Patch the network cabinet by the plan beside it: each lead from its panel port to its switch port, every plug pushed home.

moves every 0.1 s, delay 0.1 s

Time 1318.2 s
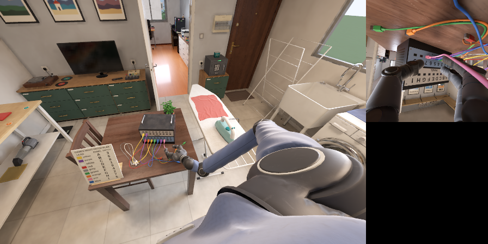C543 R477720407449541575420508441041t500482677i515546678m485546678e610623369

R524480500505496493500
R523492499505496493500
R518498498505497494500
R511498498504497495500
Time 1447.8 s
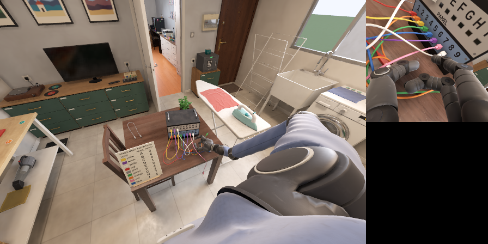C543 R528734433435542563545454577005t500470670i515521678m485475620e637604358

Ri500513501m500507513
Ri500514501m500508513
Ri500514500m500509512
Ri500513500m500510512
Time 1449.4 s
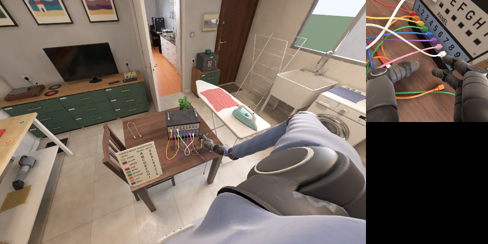C543 R528734433435542563545454577045t500468671i515546678m485525668e637604358

Rt500492506m500511504
Rt500495503m500508504
Rm500506503
Rm500506503
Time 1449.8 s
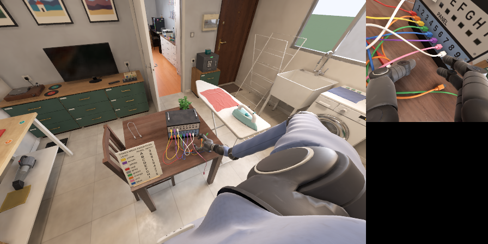C543 R528734433435542563545454577059t500460676i515546678m485537673e637604358

Rm500506503
Rm500505503
Rm500505503
Rt500506500m500504502
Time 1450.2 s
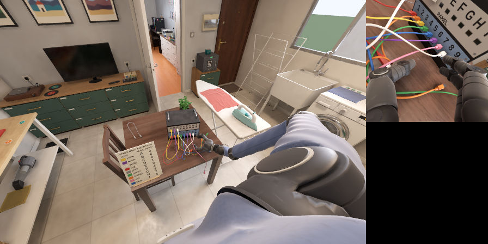C543 R528734433435542563545454577062t500460676i515546678m485544677e637604358

Rt500514501
Rt500514501
Rt500515500
Rt500511499
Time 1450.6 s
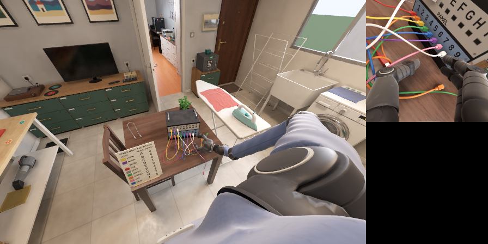C543 R528734433435542563545454577049t500475677i515546678m485546678e637604358

hold
Rt500503500
hold
hold
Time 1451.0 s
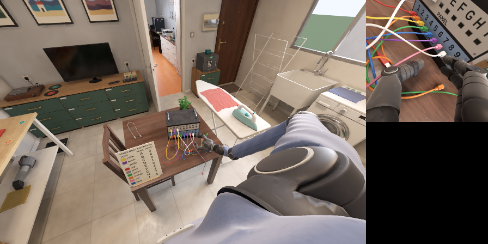C543 R528734433435542563545454577042t500482677i515546678m485546678e637604358

hold
hold
hold
hold
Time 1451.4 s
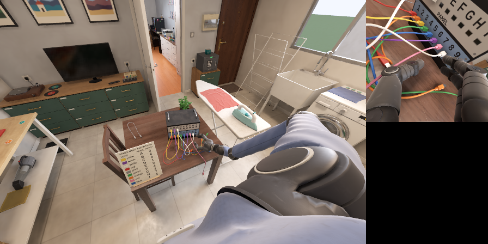C543 R528734433435542563545454577042t500482677i515546678m485546678e637604358

hold
hold
hold
hold
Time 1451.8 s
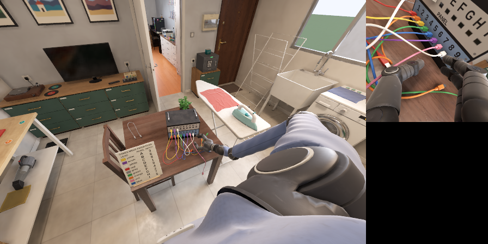C543 R528734433435542563545454577042t500482677i515546678m485546678e637604358

hold
R498498500
R489497502500501501500
R480496505
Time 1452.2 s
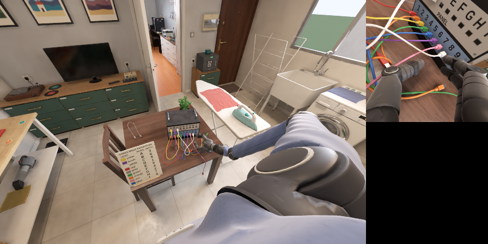C543 R526734434435541564546454576042t500482677i515546678m485546678e636605359

R480499503500501500500
R486503500
R489506497
R491505497
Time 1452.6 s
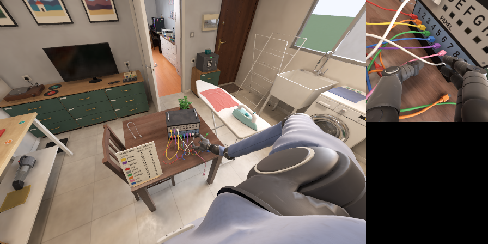C543 R519736435435541564546454576041t500482677i515546678m485546678e633609360

R494502500
R497500502
R499498504
R499498504
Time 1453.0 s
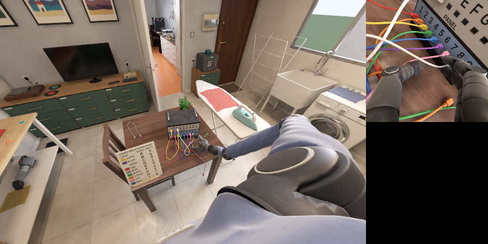C543 R518737436435541564546454576041t500482677i515546678m485546678e631610360

R499498503
R499498502m500503500
Rm500505501
R499498502m500508501
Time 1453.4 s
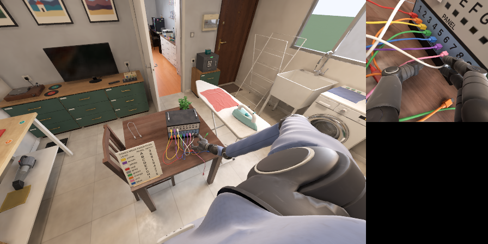C543 R518737437435541564546454576040t500482677i515546678m485544678e631610360

R499497502m500511502
R500496503i500502501m500513502
R500495503i500503501m500515501
R500495503m500517501
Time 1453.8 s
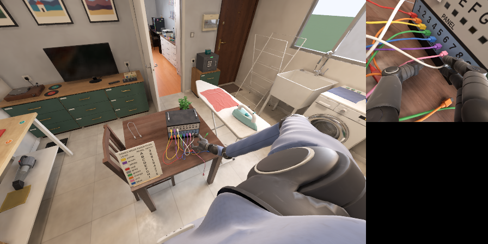C543 R518736437436541564547454576040t500482677i515546678m485544678e632610360

R499496504i500503500m500519500
R498497505m500518499
R498497506i500500499
R498497507i500499499m500517499
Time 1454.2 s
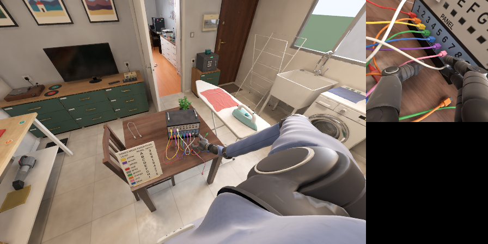C543 R519736437436541565547454576042t500482677i515547678m485546678e632610361

R498498508i500498499
R498498508
hold
R498497508
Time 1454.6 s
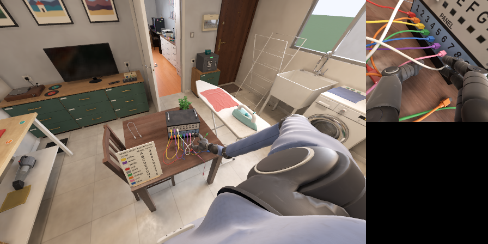C543 R519736438436541565547454575040t500482677i515545677m485544677e631611361

R498496508
R497495508
hold
R495496508i500503502m500505503
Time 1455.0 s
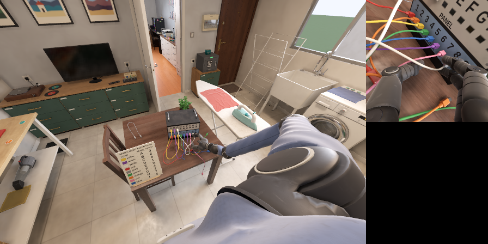C543 R519736439436541565547454575038t500482677i515544677m485543676e631610361

R495497507i500505503m500504503
R494498507
R495500506i500509502m500510502
R497500506i500511501m500515502
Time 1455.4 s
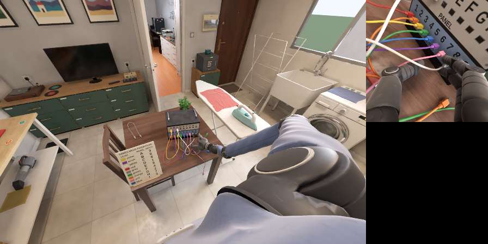C543 R518737439436541565547454575038t500482677i515546679m485539677e630611361

Ri500510500m500519501
R499497505
hold
R498496506
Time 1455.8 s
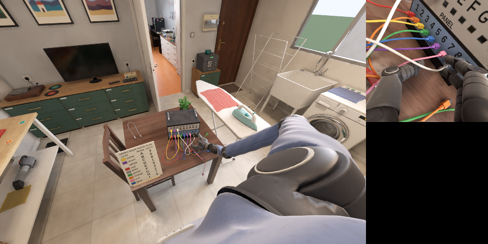C543 R518737439436541565547454575042t500482677i515553679m485540677e631611361

Ri500489498m500512501
R498496505i500486498m500516501
Ri500483498m500519501
Ri500482498
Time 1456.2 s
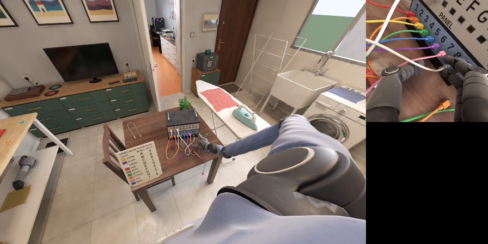C543 R518737439436541565547454575038t500482677i515547678m485539677e631611361

Ri500483498
R499496498i500494500
R500495491i500508502m500519501e501496501
R508491487i500519502m500511500
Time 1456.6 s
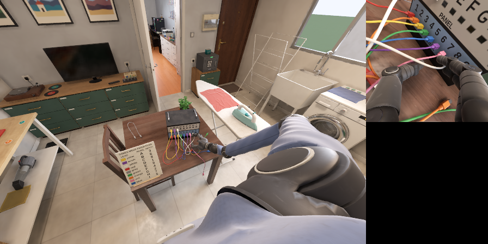C543 R518736437436541565547455576041t500482677i515535677m485556678e631610360

R516486490i500519501m500499500
R522491491i500508500m500490500
R521498491i500500499m500487500
R514501493i500496500
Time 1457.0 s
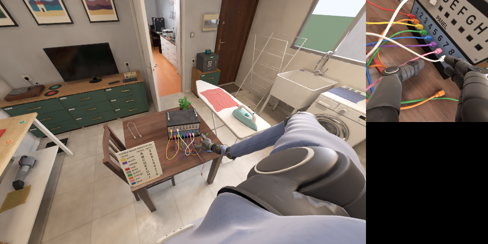C543 R526733434435541564546454576046t500482677i515549678m485552678e636605359

R507500497m500495500
R501499498
hold
hold
